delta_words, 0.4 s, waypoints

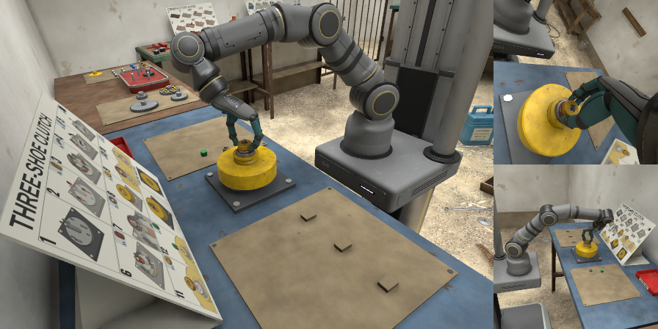R -28 300 556, 0 100 0, 89 0 -46, 28, tips 13 17 105, 20 57 106, 6 58 105. Base. Camera 405, -4 54 84, 100 8 0

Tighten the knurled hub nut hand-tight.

R right 0 cw 5 close 17t501520496i499493497m499493497 B500500500
